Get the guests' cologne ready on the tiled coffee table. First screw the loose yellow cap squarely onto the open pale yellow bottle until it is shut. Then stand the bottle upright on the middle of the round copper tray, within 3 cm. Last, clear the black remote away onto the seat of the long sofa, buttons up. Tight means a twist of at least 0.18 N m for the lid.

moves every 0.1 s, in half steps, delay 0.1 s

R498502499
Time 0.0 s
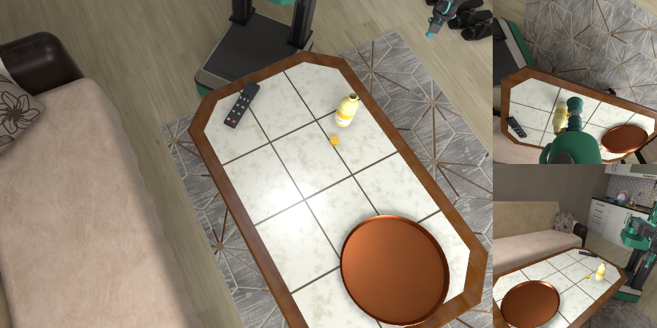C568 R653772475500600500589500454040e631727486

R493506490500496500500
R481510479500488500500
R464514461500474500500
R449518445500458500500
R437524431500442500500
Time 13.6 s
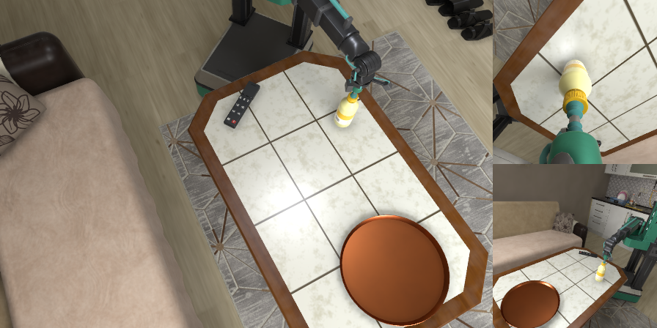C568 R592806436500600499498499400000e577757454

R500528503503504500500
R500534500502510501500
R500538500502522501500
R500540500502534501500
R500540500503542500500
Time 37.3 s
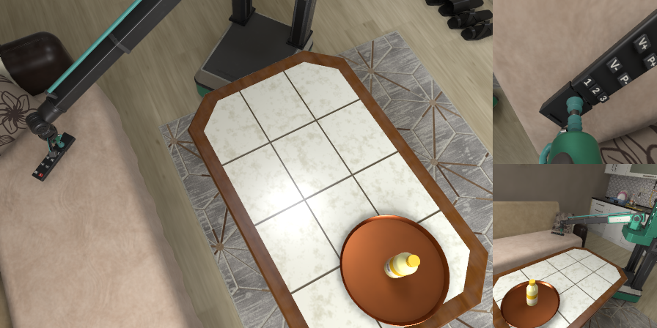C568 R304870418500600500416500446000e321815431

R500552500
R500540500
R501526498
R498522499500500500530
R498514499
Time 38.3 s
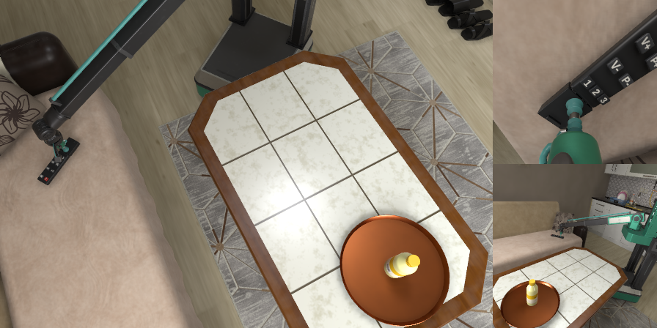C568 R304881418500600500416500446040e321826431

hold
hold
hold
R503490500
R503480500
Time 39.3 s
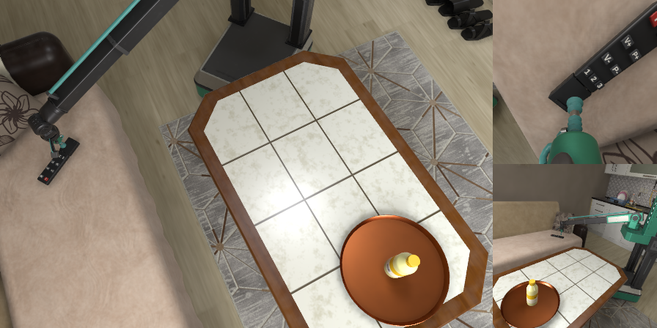C568 R305869419500600500416500446040e325814432

R514430508
R512440507
R511456506
R505480504
hold
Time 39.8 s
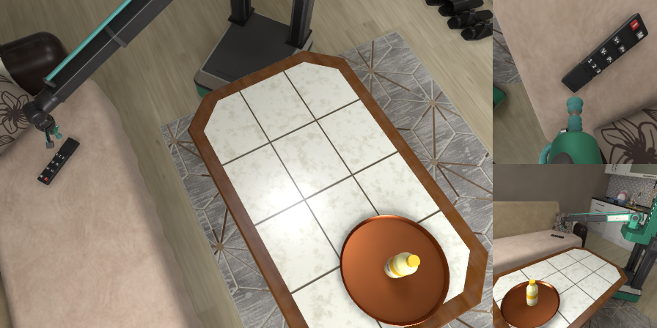C568 R308855421500600500416500446040e329798434

hold
R501502498
hold
hold
hold
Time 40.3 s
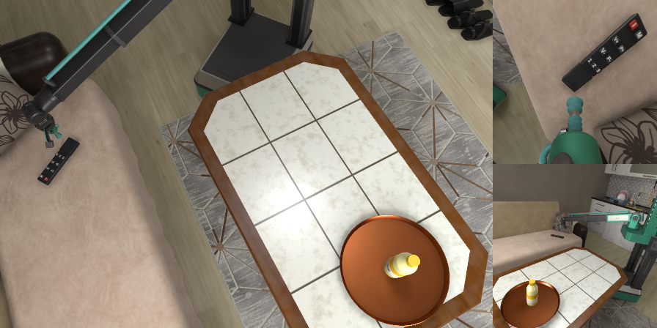C568 R308854421500600500416500446040e329797434

hold
hold
hold
hold
hold
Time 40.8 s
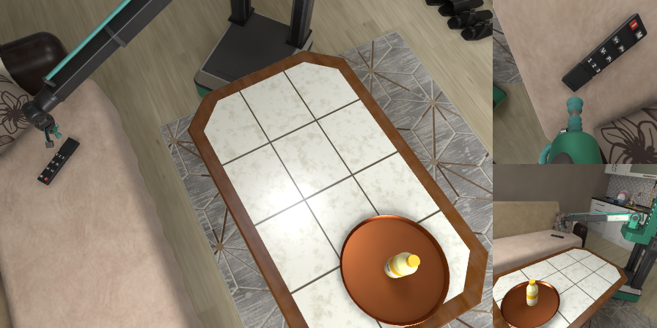C568 R308854421500600500416500446040e329797434

done
